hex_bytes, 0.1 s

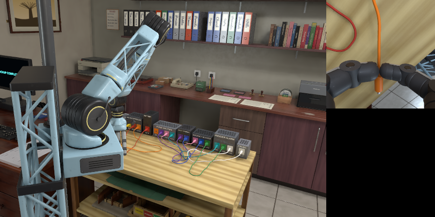R -232 696 1417, 2 100 -8, 21 -8 -97, 0, tips 0 -14 157, 30 106 170, 0 8 160, -30 106 170. Base. Camera 1565, 1 31 95, 100 -4 0

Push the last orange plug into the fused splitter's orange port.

8627A27908077DC945FFF8008008008008008008007E87F4800800800800800800
